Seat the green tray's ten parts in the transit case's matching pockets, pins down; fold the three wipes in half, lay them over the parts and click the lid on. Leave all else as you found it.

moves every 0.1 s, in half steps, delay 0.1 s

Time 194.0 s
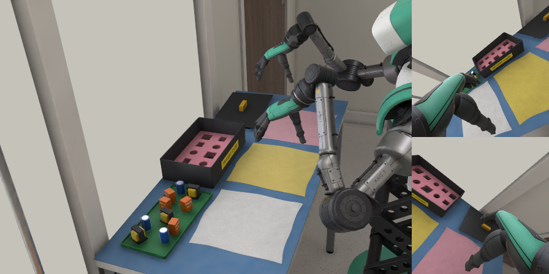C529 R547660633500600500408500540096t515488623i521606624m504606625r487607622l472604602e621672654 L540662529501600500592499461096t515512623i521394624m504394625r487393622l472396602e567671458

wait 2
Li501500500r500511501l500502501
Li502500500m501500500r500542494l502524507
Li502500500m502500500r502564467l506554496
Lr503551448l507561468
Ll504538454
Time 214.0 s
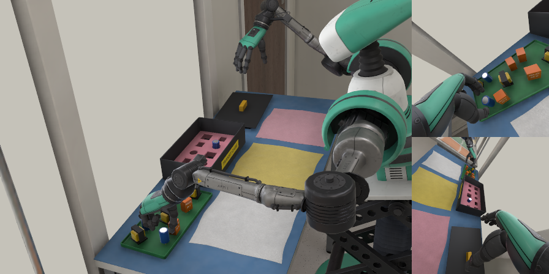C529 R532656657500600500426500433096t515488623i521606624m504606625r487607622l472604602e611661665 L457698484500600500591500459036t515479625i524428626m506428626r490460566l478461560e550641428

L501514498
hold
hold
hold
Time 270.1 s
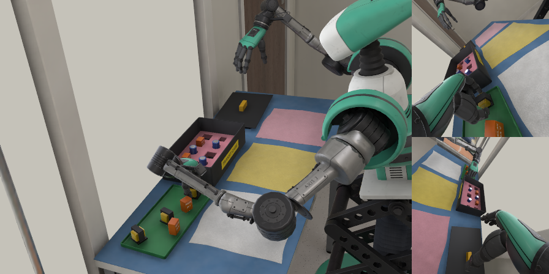C529 R532656657500600500426500433096t515488623i521606624m504606625r487607622l472604602e612660665 L475703532506599514463515409022t515479624i516427626m507456574r490460566l479462559e527674459

Lt500496500i500506500
Lt500496500i500506500
Lt500499500i500501499
Lt500496499i500506498r500500499l500499500
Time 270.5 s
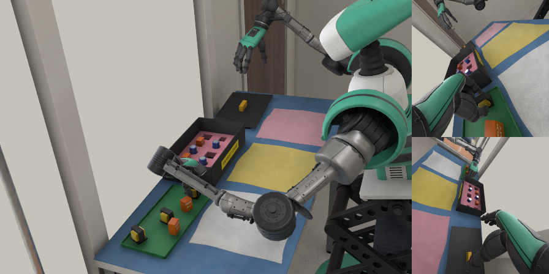C529 R532656657500600500426500433096t515488623i521606624m504606625r487607622l472604602e612660665 L475703532506599514463515409016t515475625i515432626m507456574r490460566l479462559e527674459

Lt501490498i501511497m500500497r500500497l500499498
Lt501486496i502515496l501500497
Lm500500497r500500497l501499497
Lt501485496m500500497r500500497l501499497
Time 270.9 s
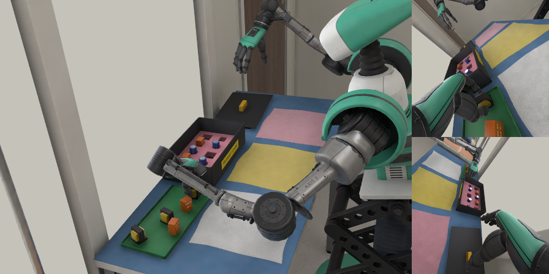C529 R532656657500600500426500433096t515488623i521606624m504606625r487607622l472604602e612660665 L475703532506599514463515409015t515475624i515434625m507456571r490460564l479461557e527674459

Lm500500497r500500497
Lt501486497m500500497r500500497l500500498
L501496498
L501492498m500500497r500500497l500500498
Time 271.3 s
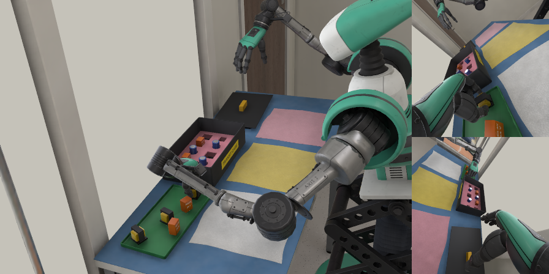C529 R532656657500600500426500433096t515488623i521606624m504606625r487607622l472604602e612660665 L475703532506599514463515409015t515474624i516433625m507456568r490460560l479460554e527674459

L500482500
L502464501
L502446501m500499497r499499498l500499499
L500434500
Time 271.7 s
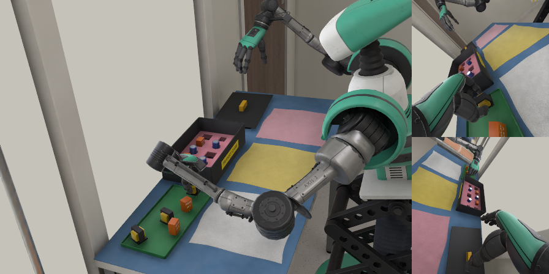C529 R532656657500600500426500433096t515488623i521606624m504606625r487607622l472604602e612660665 L476698532506599514463515409015t515474624i516433625m507456565r490460558l479460552e527673459

L500430500e486474502
L502432504500498500500r500498499l500499499
L503438510500494500500
L502450524501486498500
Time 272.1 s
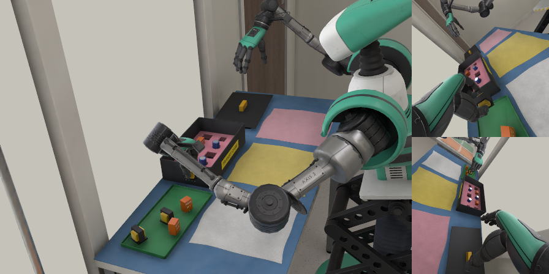C529 R532656657500600500426500433096t515488623i521606624m504606625r487607622l472604602e611660665 L476685533506599514463515408015t515474624i516434625m507455563r490458556l478458551e524668460

L503464538501478498500
L506474551502470501500
L507482556502466501500
L509488560502464501500
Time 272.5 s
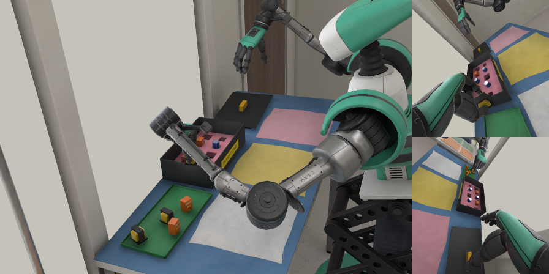C529 R532656657500600500426500433096t515488623i521606624m504606625r487607622l472604602e611660665 L476678541503599515480516403015t515474624i516433625m507455563r490457556l478458551e523667461

L509490563502464501500
L508494565502464501500
L508496565502464501500
L510498566500464500500
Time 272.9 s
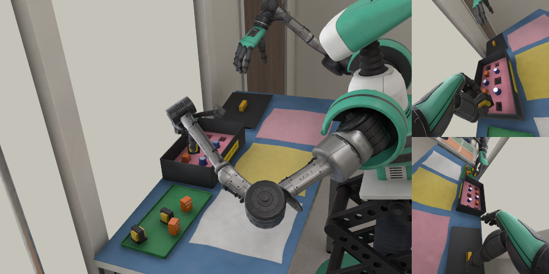C529 R532656657500600500426500433096t515488623i521606624m504606625r487607622l472604602e611660665 L477676554499599516505516401015t515474624i516434625m507455563r490457556l478458551e522668463

L510500566500464500500
L510500566502464501500e486498527
L511498564502464501500
L511498564502464501500
